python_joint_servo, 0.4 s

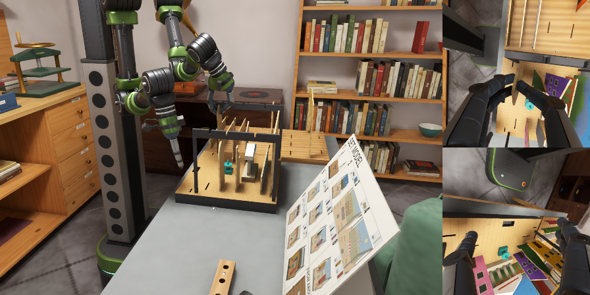R joints 47 -7 126 7 -106 -151, 315 -379 126, -1 56 -83, -35 77 53, 126, tips 0 -75 145, 12 74 146, -12 74 146. L joints -59 34 82 -38 -106 -139, 416 -205 204, -11 26 -96, 99 4 -11, 0, tips 0 7 144, 12 -8 146, -12 -7 146. Torso joints 658. Base. Camera 670 -1340 529, -20 91 -38, 98 21 0
right.servo_j([0.827, -0.128, 2.191, 0.124, -1.858, -2.640])
right.gripper.move(0.126)
right.move_thumb(0.000, -0.075, 0.145)
right.move_index(0.012, 0.074, 0.146)
right.move_middle(-0.012, 0.074, 0.146)
left.servo_j([-1.032, 0.595, 1.436, -0.659, -1.850, -2.425])
left.gripper.move(0.000)
left.move_thumb(0.000, 0.007, 0.144)
left.move_index(0.012, -0.008, 0.146)
left.move_middle(-0.012, -0.007, 0.146)
torso.move(0.658)
base.move(0.000, 0.000, 0.000)

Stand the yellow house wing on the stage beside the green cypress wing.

right.move_middle(-0.012, 0.074, 0.147)
left.servo_j([-1.037, 0.582, 1.398, -0.665, -1.815, -2.394])
left.move_thumb(0.000, -0.018, 0.128)
left.move_index(0.012, 0.013, 0.135)
left.move_middle(-0.012, 0.016, 0.134)
